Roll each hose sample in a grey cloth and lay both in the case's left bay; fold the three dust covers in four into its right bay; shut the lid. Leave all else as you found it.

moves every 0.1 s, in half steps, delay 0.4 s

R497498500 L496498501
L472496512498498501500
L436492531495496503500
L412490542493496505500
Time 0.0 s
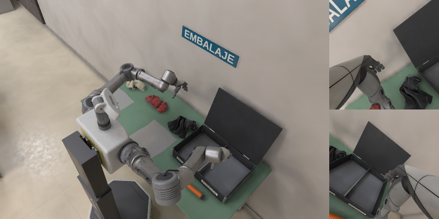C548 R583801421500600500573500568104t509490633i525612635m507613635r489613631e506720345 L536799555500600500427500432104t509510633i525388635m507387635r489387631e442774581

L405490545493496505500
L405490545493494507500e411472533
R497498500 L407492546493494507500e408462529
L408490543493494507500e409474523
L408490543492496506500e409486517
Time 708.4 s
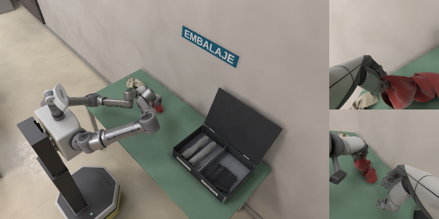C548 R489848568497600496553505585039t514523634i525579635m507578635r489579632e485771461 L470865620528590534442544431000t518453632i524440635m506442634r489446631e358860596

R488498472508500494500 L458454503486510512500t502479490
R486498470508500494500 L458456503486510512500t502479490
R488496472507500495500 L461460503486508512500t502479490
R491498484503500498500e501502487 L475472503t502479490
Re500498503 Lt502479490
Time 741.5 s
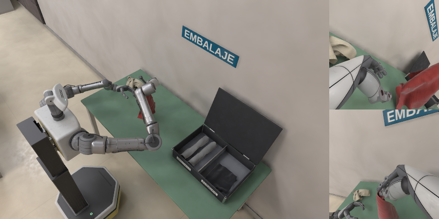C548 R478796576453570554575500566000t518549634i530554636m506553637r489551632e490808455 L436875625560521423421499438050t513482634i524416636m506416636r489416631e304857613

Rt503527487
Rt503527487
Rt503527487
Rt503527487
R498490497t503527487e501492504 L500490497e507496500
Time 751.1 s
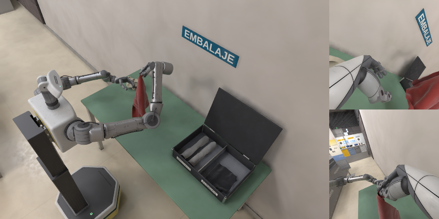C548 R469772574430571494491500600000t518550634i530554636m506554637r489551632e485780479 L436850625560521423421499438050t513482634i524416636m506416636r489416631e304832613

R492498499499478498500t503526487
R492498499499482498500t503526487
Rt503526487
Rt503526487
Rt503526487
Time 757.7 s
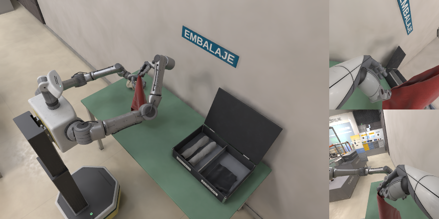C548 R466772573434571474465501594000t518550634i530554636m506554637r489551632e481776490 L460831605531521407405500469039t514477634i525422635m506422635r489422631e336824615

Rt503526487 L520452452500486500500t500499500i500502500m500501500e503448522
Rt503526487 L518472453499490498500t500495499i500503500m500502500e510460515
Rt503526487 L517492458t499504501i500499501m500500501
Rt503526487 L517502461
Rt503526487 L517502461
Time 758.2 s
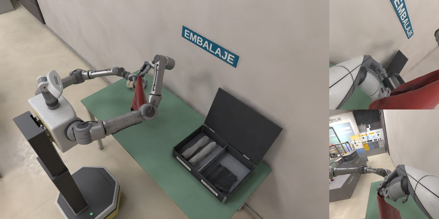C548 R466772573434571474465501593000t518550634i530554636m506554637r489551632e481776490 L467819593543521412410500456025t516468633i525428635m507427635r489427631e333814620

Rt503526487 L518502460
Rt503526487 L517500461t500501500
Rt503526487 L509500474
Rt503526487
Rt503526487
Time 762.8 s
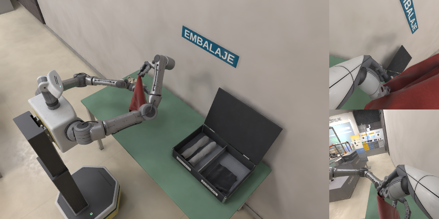C548 R466772573434571475465501594000t518550634i530554636m506554637r489551632e481776490 L474838582546521414412500453022t515468634i525431636m506430635r489430631e340823614

Rt503526487
Rt503526487
Rt503526487
Rt503526487
Rt503526487
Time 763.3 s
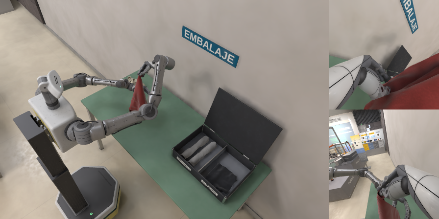C548 R466772573434571475465501594000t518550634i530554636m506554637r489551632e481776490 L474838582546521414412500453022t515468634i525431636m506430635r489430631e340823614

Rt503526487
Rt503526487
Rt503526487
Rt503526487
Rt503526487 L497498500t500498500i500503500m500503500r500503500
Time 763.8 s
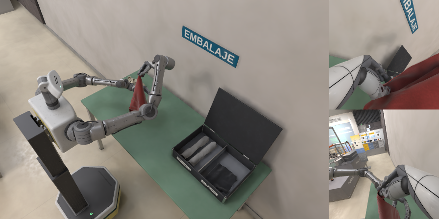C548 R466772573434571475465501594000t518550634i530554636m506554637r489551632e481776490 L474838582546521414412500453022t515468634i525431636m506430635r489430631e340823614

Rt503526487 L489500508i500502500m500501500r500506500
Rt503526487 L484502512499500498500t501490498i500506499m500503499r500506500
Rt503526487 L487500506t500499500i500502500m500502500r500501500
R496498498t503526487 Lt500497499i500503499r500501500
Rt503526487 Lt500491497i499506498m500504499r500503500
Rt503526487 Lt500501501i500499500m500501500r500499500
Rt503526487 Lt500497500i500502500m500501500r500502500
Rt503526487 Lt499506502i501497501r500502500
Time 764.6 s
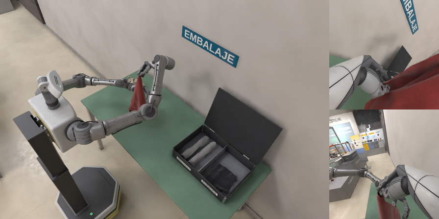C548 R466772573434571474465501594000t518550634i530554636m506554637r489551632e481776490 L472838584546520413412500453012t516463633i525435635m506433635r489435631e338825614

Rt503526487 Lt500500501i500502501m500504500r500506500
Rt503526487 Lt500498501i500503501m500505500r500506500
Rt503526487 Lm500505500r500506500
Rt503526487 Lt501495500i500506500m500505500r500506500
Rt503526487 Lt501495500i500506500m500505500r500506500
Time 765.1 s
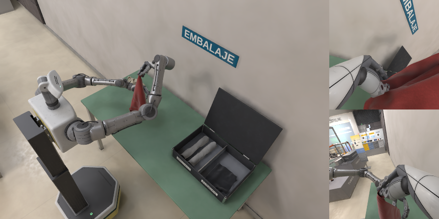C548 R466772573434571475465501594000t518550634i530554636m506554637r489551632e481776490 L472838584546520413412500453009t517462634i525437635m506435635r489438632e338825614

Rt503526487 Lt501495500i500506499m500505500
Rt503526487 Lt501495500i500507498m500505500
Rt503526487 Lt501493500m500505500
Rt503526487 Lt501492498i499505499m500502499
Rt503526487 Lt502480493i497511497m499506497
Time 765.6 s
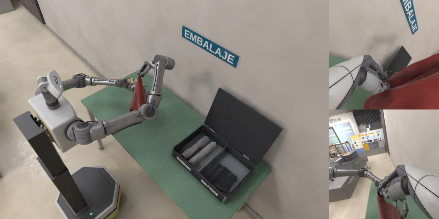C548 R466772573434571475465501594000t518550634i530554636m506554637r489551632e481776490 L472838584546520413412500453000t517457635i525443636m506443635r489447632e338825614

Rt503526487 Lt504469486i495517493m499510494
Rt503526487 Lt504466484i495519491m499511494
Rt503526487 Lt504467485i494518492
Rt503526487 Lt504467485i494517492
Rt503526487 Lt504468485
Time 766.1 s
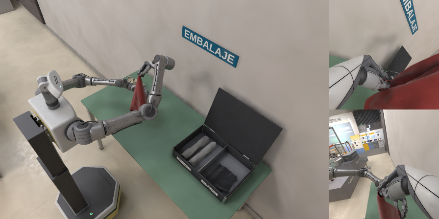C548 R466772573434571475465501594000t518550634i530554636m506554637r489551632e481776490 L472838584546520413412500453000t517457636i526445636m506445636r489448632e338825614

Rt503526487 Lt504468485
Rt503526487 Lt504468485
Rt503526487 Lt504469485
Rt503526487 Lt504469485
Rt503526487 Lt504469485
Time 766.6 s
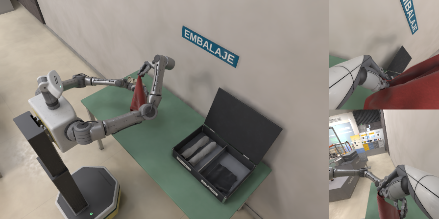C548 R466772573434571475465501594000t518550634i530554636m506554637r489551632e481776490 L472838584546520413412500453000t518455635i526445636m506446636r489448632e338825614

Rt503526487 Lt504469485
R499500496502500499500t503526487 L493494505504500502500t504469486
R506506491504500495500t503526487 L483484522515500507500t504469486e496456525
R511510487506500491500t503526487 L477474536521500509500t504469485e489432537
R511510487505500489500t503526487 L474472540524500513500t504469485e489434532
R511510487505498489500t503526487 L473474538524500513500t504469486e487442526
R514512488505498489500t503526487 L473474538524498513500t504469486e486446522
R515512487505500489500t503526487 L474474540524500513500t504469486e488450518
R512510486503500490500t503526487 L476474539524500513500t504469486
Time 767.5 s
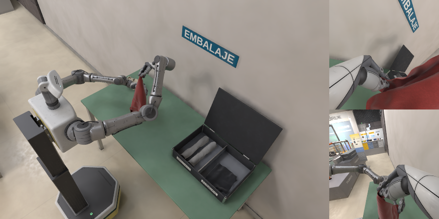C548 R469774571438575477465500594000t518550634i530554636m506554637r489551632e482777487 L469835590544532416412500453000t518455635i526445636m506446635r489448632e334813620

R511512487503500490500t503526487 L475470535524500513500t504469486
R510516490503500490500t503526487 L476464529524500513500t504469486
R510518490504502492500t503526487 L477458523524500513500t504469486
R510518490504502492500t503526487 L479456519525500512500t504469486
R510518490503502493500t503526487 L481456521525502512500t504469486
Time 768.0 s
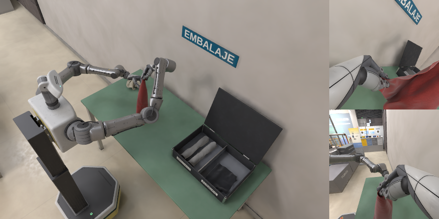C548 R473777569445581479464500593000t518550634i530555636m506554637r489551632e484778483 L462830602539555426412500453000t518454635i526445636m506446635r489448632e329798626

R510518490503502493500t503526487 L481456521524502513500t504469486
R510518490501502492500t503526487 L479458522524500513500t504470486
R509518491501502492500t503526487 L481458521524500513500t504470486
R509518491503502493500t503526487 L481456521524500513500t504470486
R510518490503502493500t503526487 L479456519524500513500t504470486
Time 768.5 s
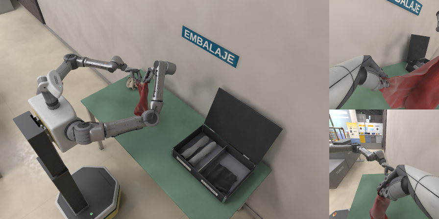C548 R477783567451585483466499594000t518550634i530555636m506554637r489551632e485781479 L456820610532575441412501453000t518454635i526444636m506446635r489448632e327784628

R510518490504504492500t503526487 L479458519524500513500t504470485e508448497
R510518493504504492500t503526487e504506488 L481458521524500513500t504470485e512452496
R509514491503502493500t503526487 L483464517520500511500t504470486
R504506495t503526487 L490480510512500506500t504470486
Rt503526487 Lt504470486
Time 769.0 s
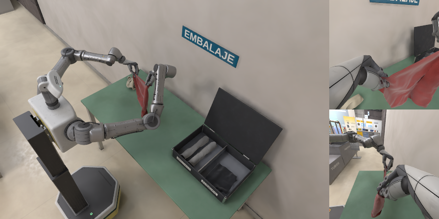C548 R480789565457589485468500595000t518550634i531555636m506554637r489551632e486784475 L450809617522589460412500453000t518453635i526444636m506447635r489448632e327771629

Rt503526487 Lt504470486
Rt503526487 Lt504470486
Rt503526487 Lt504470486
Rt503526487 Lt504470486
Rt503526487 Lt504470486
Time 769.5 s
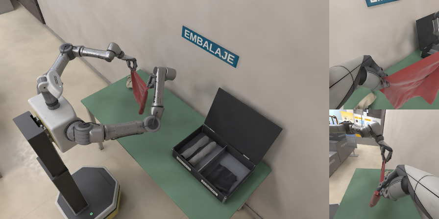C548 R482792564460591488469499595000t518550634i531555636m506554637r489551632e487785473 L448804621516594470412500453000t518454635i526444636m506447635r489448632e327766628

R496498498t503526487 Lt504470486
R496498498t503526487 Lt504470486
Rt503526487 Lt504470486
Rt503526487 Lt504470486
Rt503526487 Lt504470486
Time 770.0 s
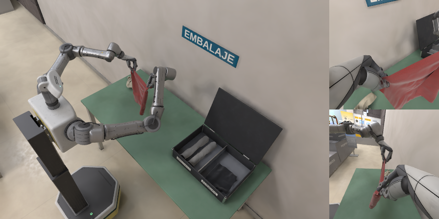C548 R482791564460591488469499595000t518550634i531555636m506554637r489551632e487785473 L448804621516594470412500453000t518454635i526444636m506447635r489448632e327766628

Rt503526487 Lt504470486
Rt503526487 Lt504470486
Rt503526487 Lt504470486
Rt503526487 Lt504470486
Rt503526487 Lt504470486
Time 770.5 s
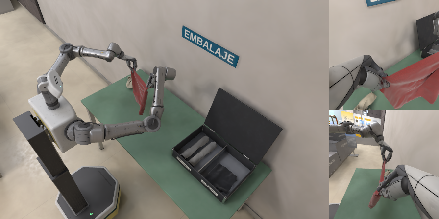C548 R482791564460591488469499595000t518550634i531555636m506554637r489551632e487785473 L448804621516594470412500453000t518454635i526444636m506447635r489448632e327766628

Rt503526487 Lt504470486
Rt503526487 Lt504470486
Rt503526487 Lt504470486
Rt503526487 Lt504470486
Rt503526487 Lt504470486
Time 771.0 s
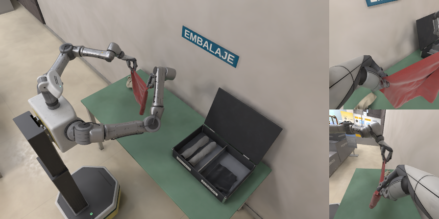C548 R482792564460591488469499595000t518550634i531555636m506554637r489551632e487785473 L448804621516594470412500453000t518454635i526444636m506447635r489448632e327766628

Rt503526487 Lt504470486
Rt503526487 Lt504470486
Rt503526487 Lt504470486
Rt503526487 Lt504470486
Rt503526487 Lt504470486
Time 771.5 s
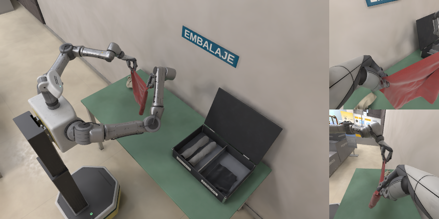C548 R482791564460591488469499595000t518550634i531555636m506554637r489551632e487785473 L448804621516594470412500453000t518454635i526444636m506447635r489448632e327766628

Rt503526487 Lt504470486
Rt503526487 Lt504470486
R499502498t503526487 L499496498503502500500t504470486
R498516501500500503500t503526487 L502488496511504505500t504470486
R498528504498502504500t503526487 L507480495520504508500t504470486
R498534504498502504500t503526487 L510476493523504508500t504470486
R498534504498502504500t503526487 L508478494523504508500t504470486
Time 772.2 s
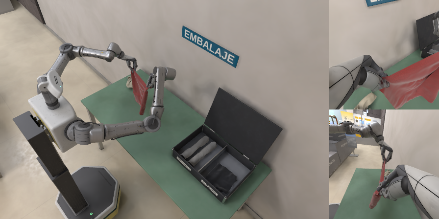C548 R482792564460591488469499595000t518550634i531555636m506554637r489551632e487785473 L448804621516594471412500453000t518454635i526444636m506447635r489448632e327766628

R496532505499502506500t503526487 L507478495525506507500t504470486
R495532506499502506500t503526487 L508478494525506507500t504470486
R496534505498504504500t503526487 L508480494523504508500t504470486
R496534505500504503500t503526487 L507478495523504508500t504470486
R496532505501502504500t503526487 L507478493523506508500t504470486
